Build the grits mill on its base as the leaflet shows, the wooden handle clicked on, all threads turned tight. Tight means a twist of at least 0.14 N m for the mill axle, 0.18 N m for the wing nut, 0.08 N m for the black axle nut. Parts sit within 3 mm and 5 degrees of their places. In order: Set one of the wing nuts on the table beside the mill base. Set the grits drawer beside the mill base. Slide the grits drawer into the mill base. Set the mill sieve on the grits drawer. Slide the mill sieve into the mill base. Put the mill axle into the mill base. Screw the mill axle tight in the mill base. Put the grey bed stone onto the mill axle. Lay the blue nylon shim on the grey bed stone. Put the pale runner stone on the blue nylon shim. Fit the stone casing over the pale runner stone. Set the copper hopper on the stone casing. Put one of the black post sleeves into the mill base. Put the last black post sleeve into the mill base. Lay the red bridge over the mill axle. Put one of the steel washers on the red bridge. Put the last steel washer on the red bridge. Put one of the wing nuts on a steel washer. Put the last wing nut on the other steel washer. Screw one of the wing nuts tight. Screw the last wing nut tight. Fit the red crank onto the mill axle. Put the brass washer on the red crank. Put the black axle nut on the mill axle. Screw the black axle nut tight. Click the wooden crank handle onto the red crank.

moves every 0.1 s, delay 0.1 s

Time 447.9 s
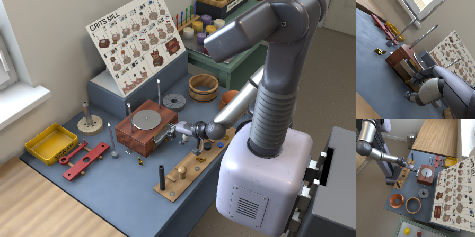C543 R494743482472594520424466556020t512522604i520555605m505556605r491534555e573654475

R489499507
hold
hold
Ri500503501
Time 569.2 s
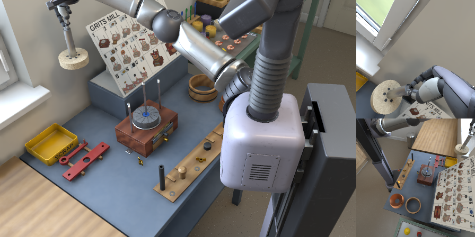C543 R405640512500600500432500573004t513528604i513551605m505538553r492536547e490621476

R503470496e476488455
R504479495500500500500e482492462
Re492497480
hold
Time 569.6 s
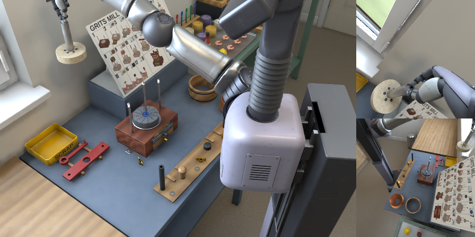C543 R405634512500600500432500573004t513528604i513551605m505538553r492536547e485618465

hold
hold
hold
hold
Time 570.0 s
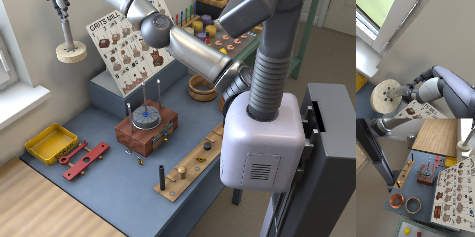C543 R405633513500600500432500573004t513528604i513551605m505538553r492536547e483618463

hold
hold
Re496503493
R504495497e498502495
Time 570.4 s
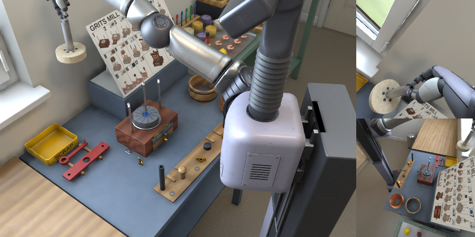C543 R405633512500600500432500573004t513528604i513551605m505538553r492536547e483618463

R505493498500501500500e501499500
R506491498e509496510
R509491499500502499500e514493517
R511492500500502499500e520491523
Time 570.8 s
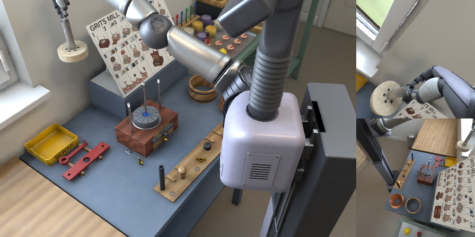C543 R406632512500600500432500574004t513528604i513551605m505538553r492536547e483618462

R514491499500503499500e525491529
R517488498501503500500e531490534
R521491495501503500500e533492533
R523496493501503500500e534493531
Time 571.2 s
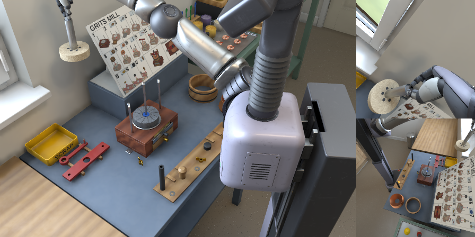C543 R409632513502600500434501575004t513528604i513551605m505538553r492536547e490615471

R524500490500503500500e534496529
R524502488e533498526
R523503486500501501500e530499524
R521503487500501501500e527502520
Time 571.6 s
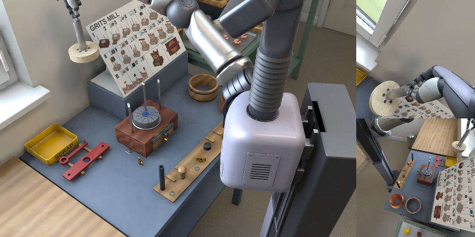C543 R416633511501600500437501577004t513528604i513551605m505538553r492536547e500613481

R518502488e522502515
R514501490500500501500e516502511
R510499492500500501500e510501507
R506497495e505500503
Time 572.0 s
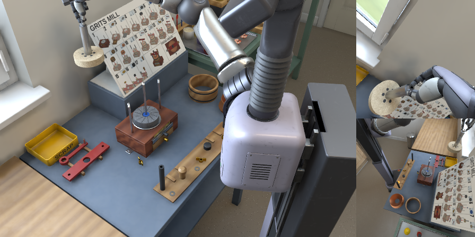C543 R421635508500600500437500578004t513528604i513551605m505538553r492536547e508614487

Re502499500
hold
hold
hold
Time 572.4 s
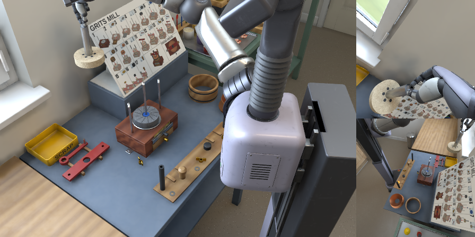C543 R421635508500600500437500578004t513528604i513551605m505538553r492536547e509614488

hold
Rt506534482r500501500
R503494497
hold
